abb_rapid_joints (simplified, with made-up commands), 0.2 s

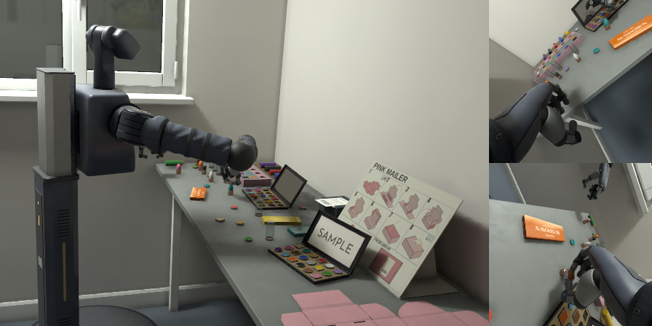R joints 75 40 -86 96 99 -47 -60, 544 -63 58, 30 9 -95, -18 98 3, 11, tips 17 27 107, 18 64 108, 6 43 71, -10 40 63, -21 39 56. L joints -8 33 24 139 51 -95 -5, 383 323 80, 4 2 -100, -94 34 -3, 22, tips 16 -21 106, 17 -72 108, 6 -43 74, -9 -40 66, -21 -39 59. Torso joints 599. Base. Camera -599 -1757 659, 56 79 -24, 82 -56 6
T_ROB_R: MoveAbsJ [75.2,40.2,-86.0,95.5,99.3,-47.5,-59.9], v10, fine, tool0;
T_ROB_R: g_MoveTo 11.4;
T_ROB_R: Set_thumb [17.0,27.1,106.5];
T_ROB_R: Set_index [17.6,63.8,108.0];
T_ROB_R: Set_middle [6.4,43.1,70.7];
T_ROB_R: Set_ring [-9.6,40.3,62.7];
T_ROB_R: Set_little [-21.3,39.4,56.4];
T_ROB_L: MoveAbsJ [-7.8,33.3,24.3,138.8,51.0,-94.6,-5.1], v10, fine, tool0;
T_ROB_L: g_MoveTo 21.6;
T_ROB_L: Set_thumb [16.4,-21.1,106.3];
T_ROB_L: Set_index [16.7,-72.1,107.7];
T_ROB_L: Set_middle [6.2,-43.3,74.2];
T_ROB_L: Set_ring [-9.5,-40.1,65.5];
T_ROB_L: Set_little [-21.0,-39.4,59.1];
Set_torso [598.6];
Set_base [0.0,0.0,0.0];

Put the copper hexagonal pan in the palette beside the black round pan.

T_ROB_R: MoveAbsJ [73.4,44.1,-82.8,91.1,104.4,-50.8,-68.0], v300, fine, tool0;
T_ROB_R: g_MoveTo 9.5;
T_ROB_R: Set_thumb [16.9,27.8,106.0];
T_ROB_R: Set_index [17.6,61.9,107.3];
T_ROB_R: Set_middle [6.4,43.1,70.6];
T_ROB_R: Set_ring [-9.7,40.4,62.6];
T_ROB_R: Set_little [-21.0,39.4,56.3];
T_ROB_L: Set_thumb [16.3,-21.0,106.3];
T_ROB_L: Set_index [16.7,-72.2,107.6];
T_ROB_L: Set_middle [6.2,-43.3,74.3];
T_ROB_L: Set_ring [-9.5,-40.0,65.5];
T_ROB_L: Set_little [-21.6,-39.5,58.6];
Set_base [-0.1,0.0,0.0];
